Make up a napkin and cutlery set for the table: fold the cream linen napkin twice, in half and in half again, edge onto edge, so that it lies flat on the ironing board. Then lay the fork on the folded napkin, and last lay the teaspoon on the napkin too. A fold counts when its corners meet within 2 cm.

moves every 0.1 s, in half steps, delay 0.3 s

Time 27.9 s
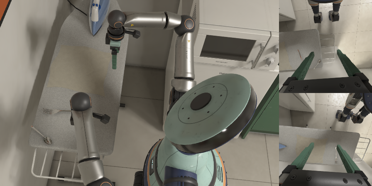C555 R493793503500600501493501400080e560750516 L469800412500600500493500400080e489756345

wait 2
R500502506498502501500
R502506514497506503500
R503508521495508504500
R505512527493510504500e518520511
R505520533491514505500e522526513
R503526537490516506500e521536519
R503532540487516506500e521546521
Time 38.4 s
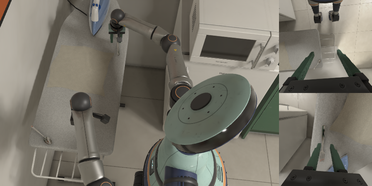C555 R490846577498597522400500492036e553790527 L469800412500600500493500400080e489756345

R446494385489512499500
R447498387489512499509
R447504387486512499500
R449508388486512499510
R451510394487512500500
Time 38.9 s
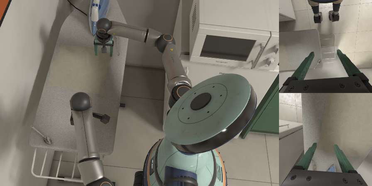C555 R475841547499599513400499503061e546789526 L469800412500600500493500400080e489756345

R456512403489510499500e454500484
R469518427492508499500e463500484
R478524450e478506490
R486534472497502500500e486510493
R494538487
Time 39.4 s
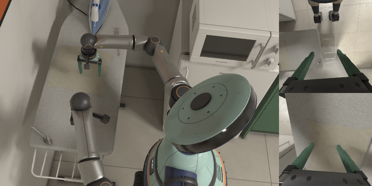C555 R461843518500600502401500513079e532790521 L469799412500600500493500400080e489755345

R496526495498500501500
hold
R500500500
hold
R500502503
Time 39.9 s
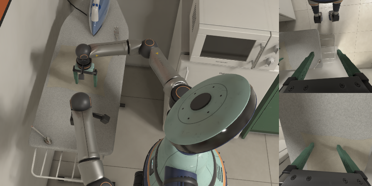C555 R458851510501600500401501516079e528792519 L469800412500600500493500400080e489756345

R499514508
R499528514
R498532513
R498528507
R500518503
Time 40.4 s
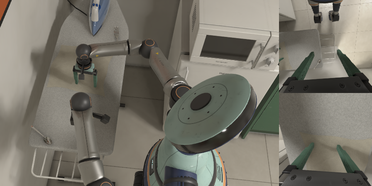C555 R458852511500600500401500516079e528792520 L469800412500600500493500400080e489756345

R501512502
R500510500
hold
R500508500
hold
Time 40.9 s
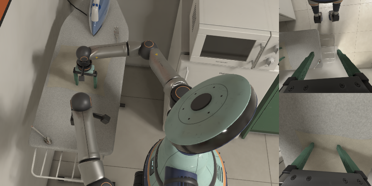C555 R457857513500600500401500516079e528794519 L469799412500600500493500400080e489756345

hold
R500506497
R501506492500500500500
R503506482500502500500
R502506469
R503504455499502498500
R504506444499504498500
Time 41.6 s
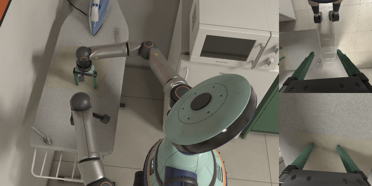C555 R458857512501600500401501516079e528794519 L469800412500600500493500400080e489756345

R505506435
R508506427499504498500
R509506421499504498500
R509504418499504498500
R508504417497506500500
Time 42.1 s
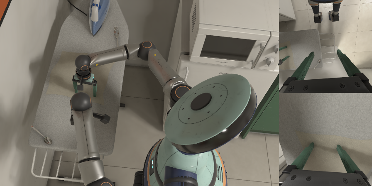C555 R458857499501600501402501519079e526794518 L469799412500600500493500400080e489756345

R508504417497506500500
R508506417499504498500
R508504417499504498500
R507506420499504498500
R507506423499506498500
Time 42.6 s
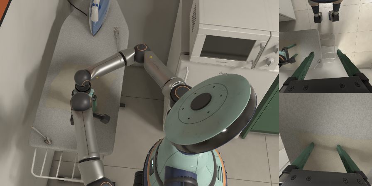C555 R459857478500600500403500524079e521795515 L469799412500600500493500400080e489756345

R507506428
R507506438499502498500
R507506449499502498500
R506506461499502498500
R505506469
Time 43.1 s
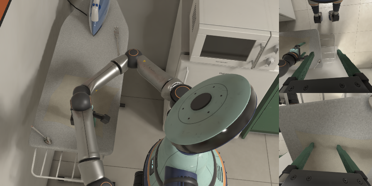C555 R460857458500600501404500528079e512796508 L469799412500600500493500400080e489756345

R503506479
R504506486499500498500
hold
hold
hold
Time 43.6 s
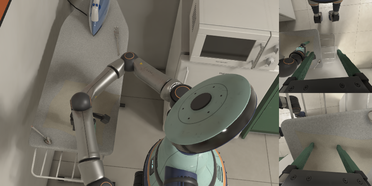C555 R460857451500600501404500529079e508797504 L469799412500600500493500400080e489756345

R502488499497514500500 L512516505501502502494
R499468498498530501500 L525534513501504504484
R487452500502546506500 L537550518504506507500
R476452502504556507494 L545560522505508509485
R453466504501560507500 L548564522503508510500
R434480504499560508487 L545564527503508510486
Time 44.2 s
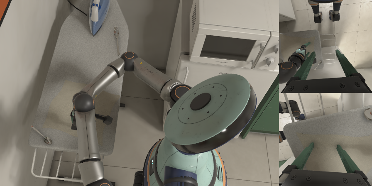C555 R461855450500600500407500536079e508796504 L471802413499600501492501400071e488757344

R429488503498560510500 L526566536503508510500
R429488503498560510485 L505566546505510509487
R427488505499562511500 L489562552505510509500
R425488504498562513485 L479556550503508510488
R426488503495560512500 L480550541502508509500e502516536
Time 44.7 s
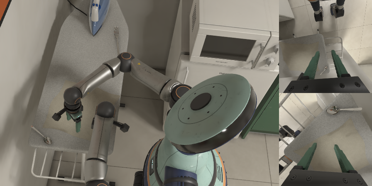C555 R449846451494600503438494578061e503793498 L483818419490599504484503401041e486761346

R429490503495560512484 L483548533502508509500e501516528
R442494503495556512500 L488544523
R454502502496550511492 L492544515
R460516503497534508500 L495546510
R467530502498518504500 L495546507
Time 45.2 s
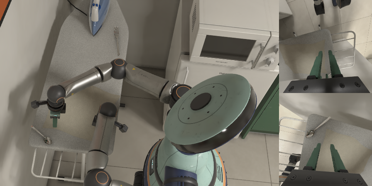C555 R428843453486599506498493600029e496791487 L479836432482598508475504403020e486767356

R479538500 L498544504
R492538499 L501538502
R498524501 L500520500
L500506500
hold
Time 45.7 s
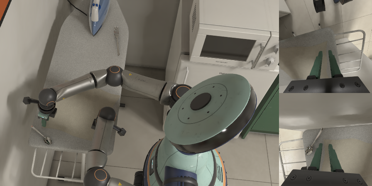C555 R418848453482598508526496597021e492793479 L478848435481598509475504403020e485774360

hold
R498508501 L500510500
R501524504 L501524502
R504534505 L501532502
R503530503 L501528502
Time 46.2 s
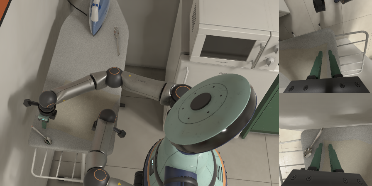C555 R418851453482598509525496597021e493795480 L478851435481598509475504403020e485775360

R501522502 L501522502
R498512501 L500512503
L497508503
hold
R501510502
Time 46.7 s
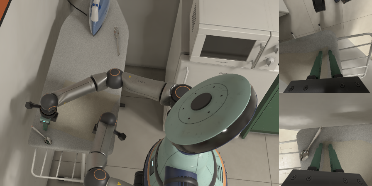C555 R418857454481598509525496597021e493797480 L478857435481598509475504403020e484779361

hold
L498506501
hold
hold
R500510500499500498479 L498506501500500500480
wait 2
R500510497 L497506497500500500500
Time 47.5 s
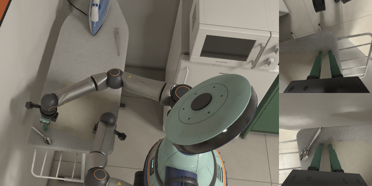C555 R418857454481598509525496597021e493798480 L478857435481598509475504403020e484779361

hold
hold
hold
hold
R500484487 L494480490
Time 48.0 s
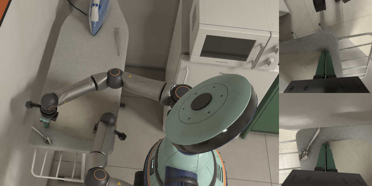C555 R418857455481598509525496597002e493797480 L478857436481598510475505403001e484779361

R496454477 L490452479
R494422471 L489422472503500500500
R495406470 L492408470506500498500
R492402470498500501500 L493402467507500496500
R491406468 L493406467507500496500
R492414472 L494416471507500499500
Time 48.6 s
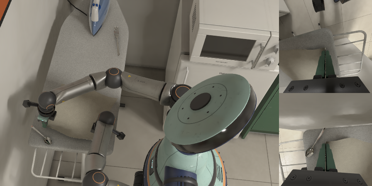C555 R417848451482598508525497597002e492793478 L476848432481598510475505403001e484774356

R496432480 L496436480507500499500
R502472506498502501500 L501472504507500499500
R506506529496502501500 L505504530509500498500
R509526545 L509524545510500497500
R509526545497500500500 L511528543510500497500
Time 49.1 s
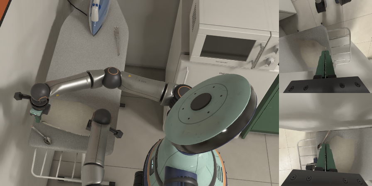C555 R416824443481598507525498597002e490781468 L475824424483597517475513404001e485764342

R508518528 L507518526507500499500
L502506511
hold
hold
hold
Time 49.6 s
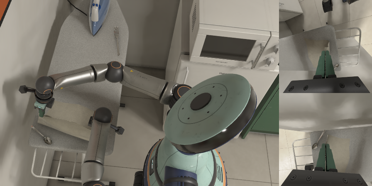C555 R418828452481598505526500597002e492784479 L477828433485596525475521405001e484768346

hold
hold
hold
hold
hold
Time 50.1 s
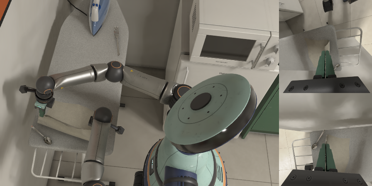C555 R418828452481598505526500597002e492784479 L477828433485596525475521405001e484768347

hold
R499514520 L503512521510500499500
R500526543499500498500 L504524544518498500500
R501540560497500497500 L505538564524496500500
R502546564499500496500 L507544573528496502500
R504544557 L508540562524498500500e497530521
R504538544500500497500 L506534547518500500500
R506534534 L506534540514498501500
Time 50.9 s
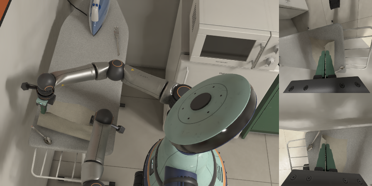C555 R418833460482598504526501597002e494786483 L478833442485592535477531408001e483772349

R506536532 L507536536514498501500
R506536532 L507534533511500501500
R506538529499500498500 L509534532511500501500
R507534526 L508532530511498501500
R507530523 L507530526508498501500
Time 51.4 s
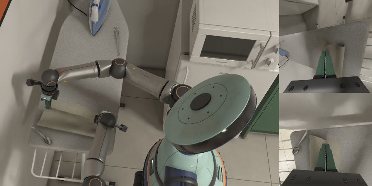C555 R420844472484599504526500597002e497792490 L480843455483585550478547414001e482780354

R505518515 L505518515506500500500
hold
L499500498
hold
hold
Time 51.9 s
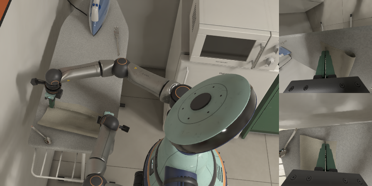C555 R421852478485599503526501597002e500796493 L482851462483580557478553418001e483787359

L500500500
R501502504 L500502500496500501500
R503504516 L500504503489500502500
R505508522 L501508504483500504500
R505508525 L501508504483500504500
R504506517499500498518 L501506502487500503519
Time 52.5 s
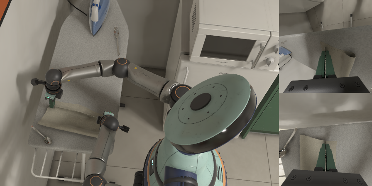C555 R422852478485599504526500597002e500796494 L482851462483581556478553418001e483787359

R502502509 L501502502493500501500
hold
R500500500 L500500500
hold
hold
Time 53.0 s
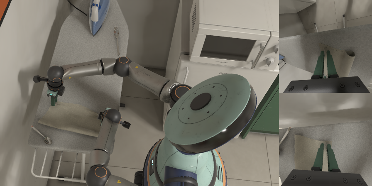C555 R423854483485599503526501597015e501796496 L482853463480587546477541412012e486785366

R501494507 L502492506
R504480520 L506480519
R511464522500492500500 L505470522502494496500
R522452513502478499500 L503464513504482486500
R538456504502462499500 L499460498508470475500
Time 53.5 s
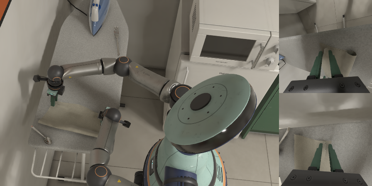C555 R423853484486599503526501597020e501796496 L482851464480587546477541412020e486784366

R562470502502446499500 L498454489511458467500
R588486504499436498500 L499452480510452462500
R605494505499434498500 L501454470510450460500
R613496500499436498504 L500458463509450458507
R617498489499438498500 L497464460506450458500
